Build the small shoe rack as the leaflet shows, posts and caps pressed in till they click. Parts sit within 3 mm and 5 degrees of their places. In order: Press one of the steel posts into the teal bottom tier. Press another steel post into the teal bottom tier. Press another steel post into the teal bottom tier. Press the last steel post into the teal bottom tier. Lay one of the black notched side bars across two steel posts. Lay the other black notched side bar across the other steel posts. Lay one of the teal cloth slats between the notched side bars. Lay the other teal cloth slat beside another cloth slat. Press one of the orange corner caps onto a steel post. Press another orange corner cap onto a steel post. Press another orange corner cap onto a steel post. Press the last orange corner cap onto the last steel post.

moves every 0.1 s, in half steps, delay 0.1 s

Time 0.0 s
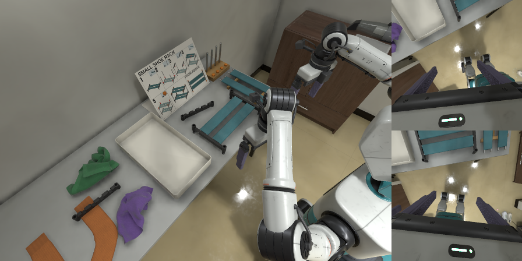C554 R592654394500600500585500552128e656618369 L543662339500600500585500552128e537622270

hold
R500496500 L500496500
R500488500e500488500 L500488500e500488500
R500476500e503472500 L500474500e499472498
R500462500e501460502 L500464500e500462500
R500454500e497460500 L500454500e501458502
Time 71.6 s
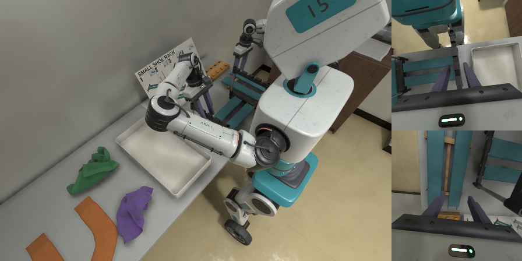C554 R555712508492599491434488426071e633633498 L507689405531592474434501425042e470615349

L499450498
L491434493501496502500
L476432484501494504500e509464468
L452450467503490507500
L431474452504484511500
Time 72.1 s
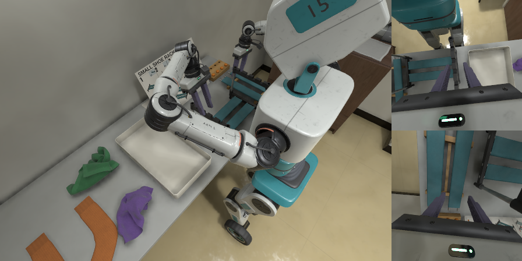C554 R555714509492599491434488426071e632634498 L503674402529593477437501423042e472609345

R499500498 L419486444505480513500
L417488443506480515500
L418488442507480517500
L418488442506480515500
L417486443504480516500e508510430
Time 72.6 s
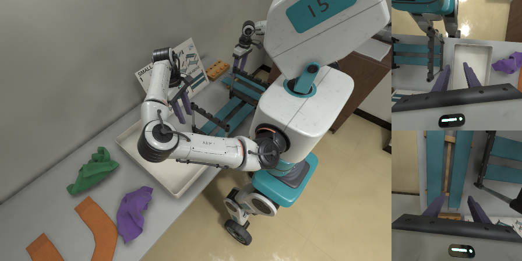C554 R555714509491599491434488426071e632634498 L481669387520597488453499412042e470609322

L417488443504480516500e511510437
L417486443506482515500e511514442
L417486443506482515500
L417488445504480516500
L423488447504480516500
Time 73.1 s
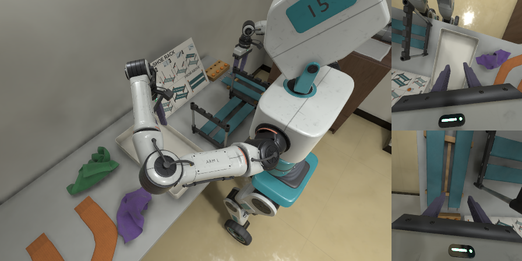C554 R555714509491599491434488426071e632634498 L458666371508600497470499404042e473614304

L438488458505486513500
L458492470504490509500
L479496485
L492500497
L498500501
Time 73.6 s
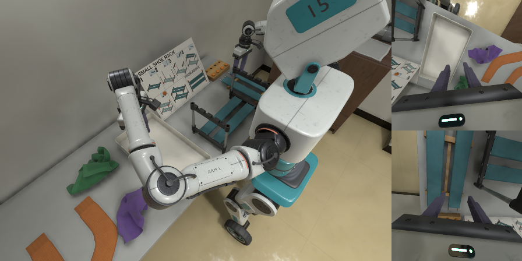C554 R555714509492599491434488426071e632634498 L445664362500600501481501402042e475618296

hold
hold
R499522498
R497546497
R497560497499500498500
R495562498
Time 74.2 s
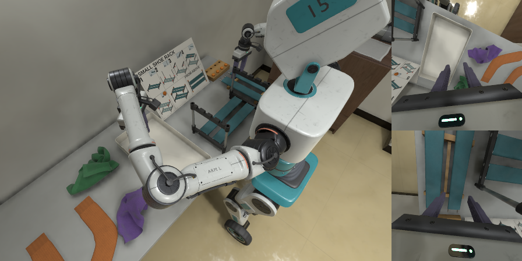C554 R554719509492599491434488426071e631635498 L445664362500600500481500402042e475618297

R497556497e482512503
R497546497
R496536495
R499532496500500500460
R497520499500500500460
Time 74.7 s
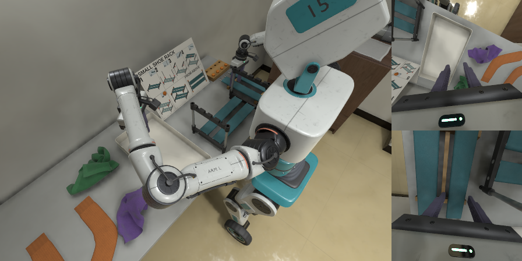C554 R553733508493599491434488426071e627639499 L445664362500600500481500402042e475618297

R499510498501500502460
R500502500501500502460
R500502500500502500490
R500502500500502500490
R500502500500500500490
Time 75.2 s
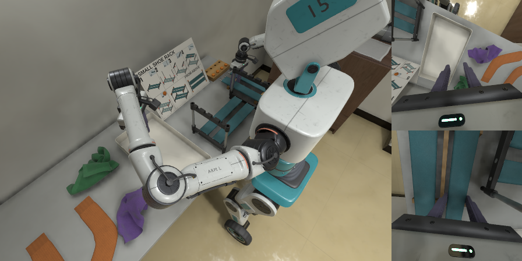C554 R553736507492599491434488426056e626640499 L445664362500600500481500402042e475618297

hold
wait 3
R503474503
R504444505
R506416504500498500500
R507402501499494498500
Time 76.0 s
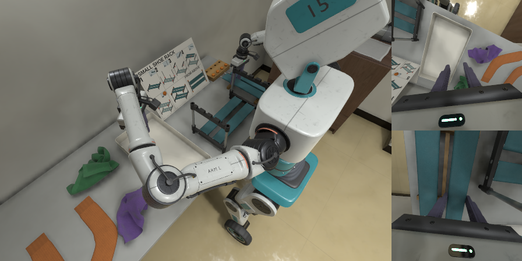C554 R554728508492599491434488426056e628638499 L445664362500600500481500402042e475618297

R503396497499488498500
R499396487499480498500e507466495
R497398477500474500500e496460495
R495400472500468500500
R494404468497466499500
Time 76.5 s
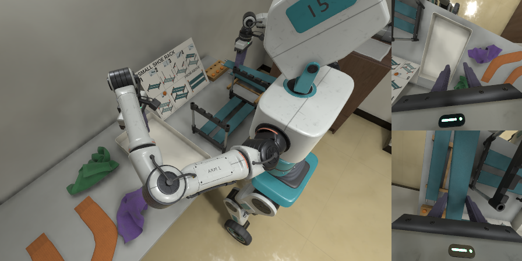C554 R554699505493599490448488415056e632629497 L445664362500600500481500402042e475618297

R492408464497464499500
R490416459499464498500
R488426453500466500500
R486438443500466500500
R485450435499464498500
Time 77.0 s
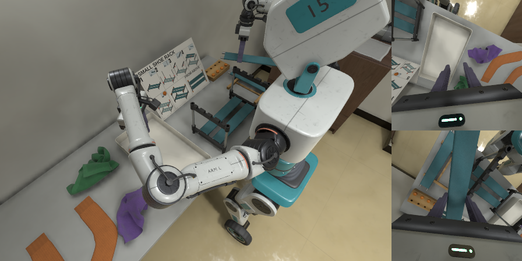C554 R551675493497599489479488403056e628621496 L445664362500600500481500402042e475618297

R482462428499464498500e467470492
R479472420498466501500e467472492
R479484411498466501500e460478492
R477494406499464498500
R474498403499464498500
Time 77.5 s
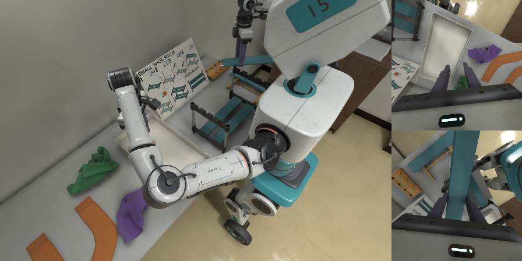C554 R546667471502599489514488402056e618614494 L445664362500600500481500402042e475618297

R475500400498466501500
R475500400498466501500
R476500402498466501500e434478475
R476504402500464500500
R476506402500464500500
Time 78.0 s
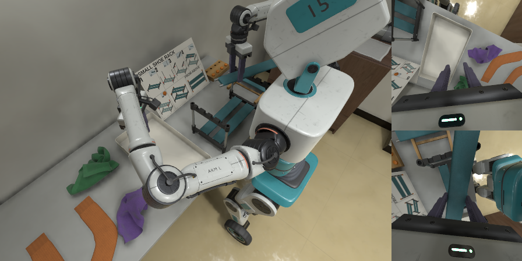C554 R539668444506599490546488412056e601609489 L445664362500600500481500402042e475618297

R476512404497466499500
R475518406498466501500
R478530418498468501500
R481538432500474500500
R489542461500484500500e465508477
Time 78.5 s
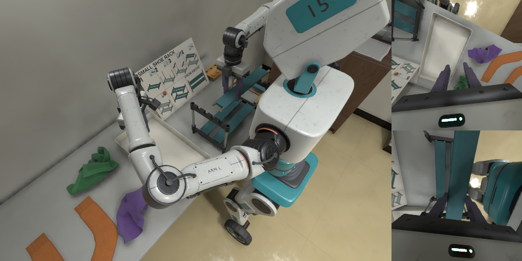C554 R532673418509599492572488431056e580607479 L445664362500600500481500402042e475618297

R497538486
R501520497
R501506502
hold
hold
hold
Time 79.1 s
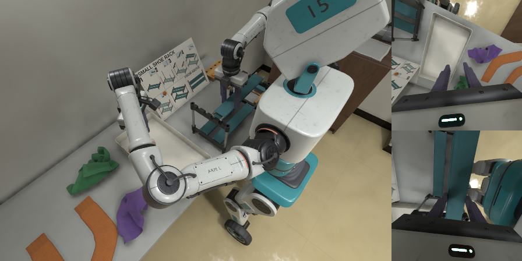C554 R531680415509599492575488435056e575609476 L445664362500600500481500402042e475618297

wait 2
R499510498
R497522499498500501500
R498526501
R500522500
R500514500
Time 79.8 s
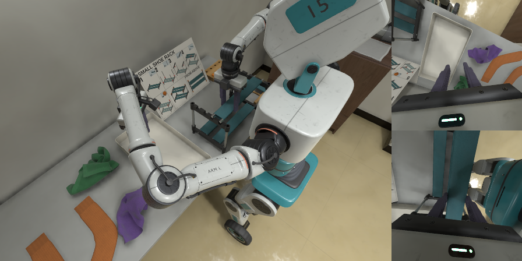C554 R531684415509599491575488435056e575611477 L445664362500600500481500402042e475618297

hold
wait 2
R500502500
R501504502500500500513
R503504501
hold
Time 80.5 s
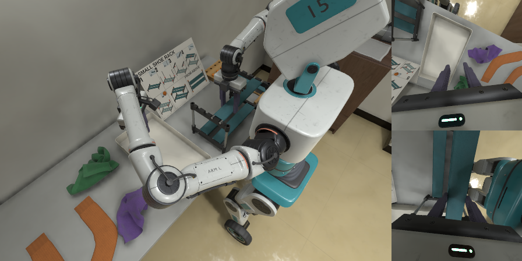C554 R531686415509599491575488435056e574613477 L445664362500600500481500402042e475618297

hold
hold
hold
R500496500
R500474500
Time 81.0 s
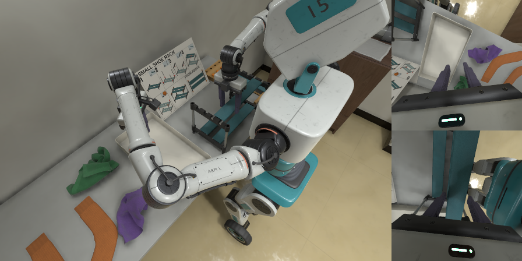C554 R531686415509599491575488435069e574613477 L445664362500600500481500402042e475618297

R499452503500502500500
R501448519502508499500
R501458540502514499500
R502484568504522500500
R504506591506530500500
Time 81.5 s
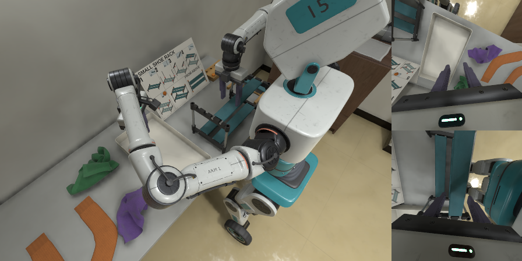C554 R531676419508599492571488431069e579609479 L445664362500600500481500402042e475618297

R505516599506534500500
R504520602506534500500e554508532
R504520602506534500500
R504518600507534501500
R504518602507534501500
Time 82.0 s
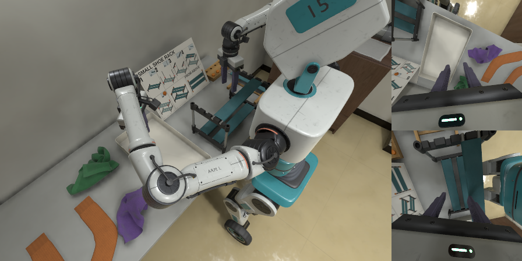C554 R532679446506600494546492411069e593611488 L445664362500600500481500402042e475618297

R504518602506534500500
R506518601506534500500
R506518601508532499500
R506518601509532501500
R505518599507534501500e520506507
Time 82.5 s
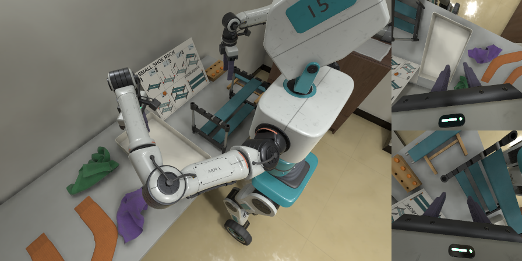C554 R534685475505600498515498401069e604616493 L445664362500600500481500402042e475618297

R510520595506534500500
R516524588509534501503
R526530580507534501500
R533534575506534500500
R543538569506534500500
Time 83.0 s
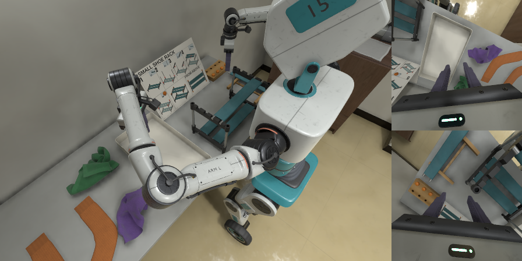C554 R538691500505600503482503402069e610620496 L445664362500600500481500402042e475618297

R550542560507534501500
R560546551509534501500
R565550545506534500500
R571554538506532500500e555518502
R571554532506532500500
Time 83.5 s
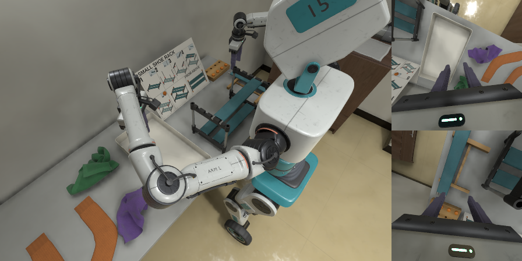C554 R553703516506600506450509414072e622626498 L445664362500600500481500402042e475618297

R557542524504526500500
R542530518504518500500
R521516509
R505504502500502500500
hold
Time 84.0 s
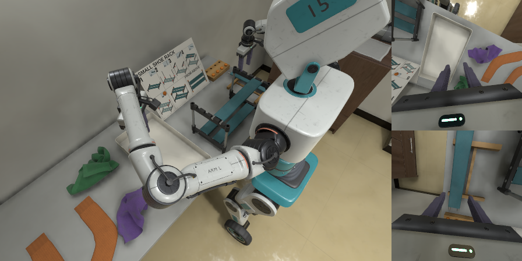C554 R567714522508599509434512426072e632630497 L445664362500600500481500402042e475618297

hold
hold
R501522502
R504544505
R505560507
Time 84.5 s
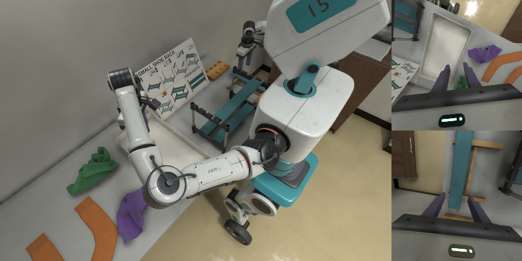C554 R567717523508599509434512426072e632631498 L445664362500600500481500402042e475618297

R503562507
R505556507
R504546505502500499500
R503538503
R503532503500500500460e492504501
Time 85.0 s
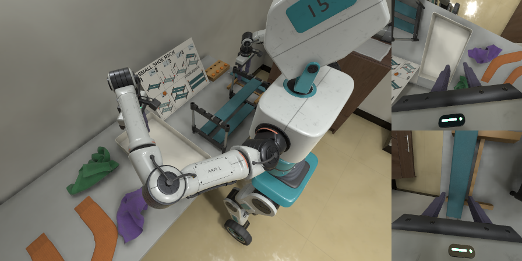C554 R568732524509599509434513426072e630636499 L445664362500600500481500402042e475618297

R501520502500500500460
R501508502500500500460
R501502502500500500460
R500502500500500500490
R500502500500500500490
R500502500500500500490
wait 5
R499476496
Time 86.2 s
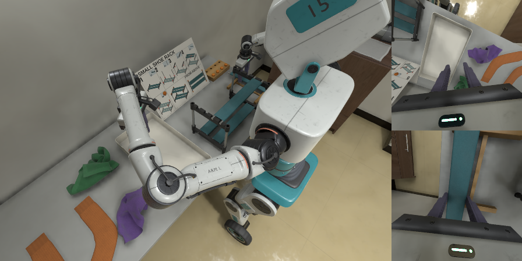C554 R568736525509599509434513426056e628637499 L445664362500600500481500402042e475618297

R496446495
R493418494500502500500
R494404491499504498500
R494398491499512498500
R496398495500520500500e504464494
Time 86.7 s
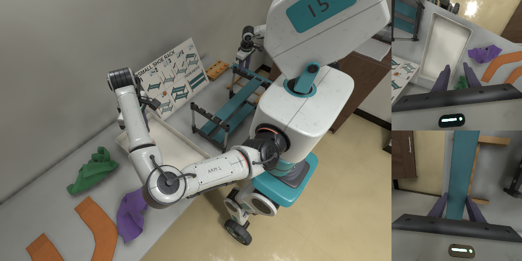C554 R567719523508599509433513427056e631632498 L445664362500600500481500402042e475618297

R499402496498528501500e500464494
R499406498497532499500e495468493
R499408498499534498500e491472495
R499412496499534498500e491468493
R498420490499534498500
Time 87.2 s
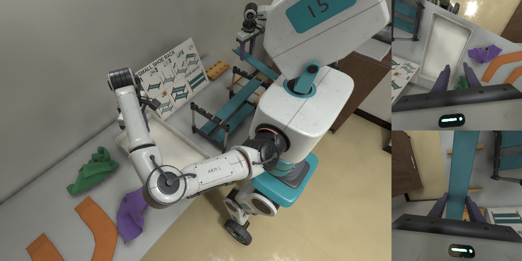C554 R567692523510599506416512448056e632623496 L445664362500600500481500402042e475618297

R496426484500534500500
R490436476500534500500
R487446467499534498500
R483456457499534498500
R479466448500534500500
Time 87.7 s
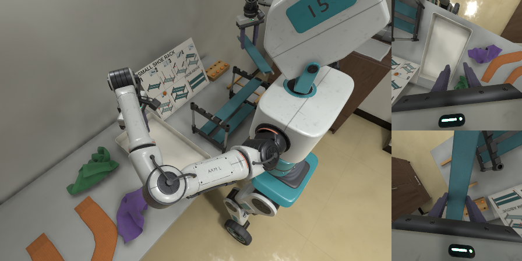C554 R565673517512599502403512479056e628616494 L445664362500600500481500402042e475618297

R476476436500534500500
R473486427499534498500e482478492
R468496420498534501500e477478492
R464502417498534501500e480482493
R466504417498534501500e474482493
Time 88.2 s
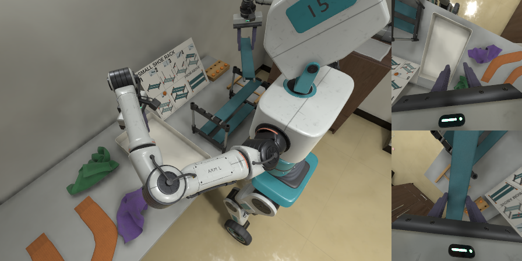C554 R557667499512599499401512512056e623610492 L445664362500600500481500402042e475618297

R466506417498534501500
R466510417498534501500
R466514417498534501500
R464518417498536501500
R465520419498536501500
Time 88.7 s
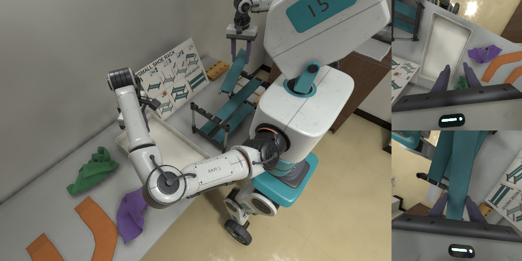C554 R548670475511599495410512543056e615605490 L445664362500600500481500402042e475618297

R470522426498532501500
R475526437498526501500e469488487
R485532463498516501500e477496492
R494532485498506501500
R499520498
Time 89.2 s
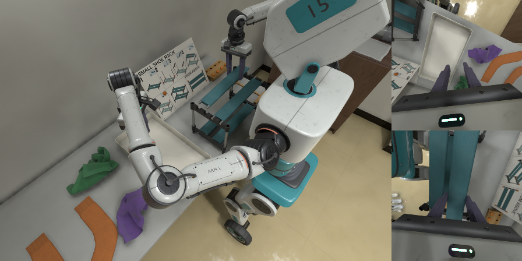C554 R541677458510599492425512565056e605602487 L445664362500600500481500402042e475618297

R500508500
R500500500
hold
hold
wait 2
R499508503
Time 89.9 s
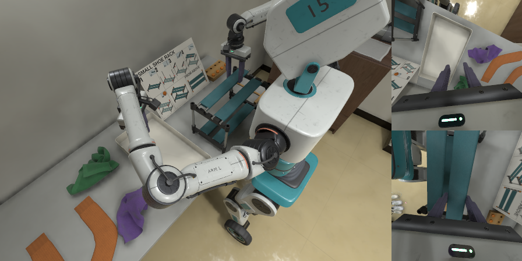C554 R541680457509599492425512565056e605603487 L445664362500600500481500402042e475618297

R500516504500502500500
R500518504
R501518502
R500518500
R500516500
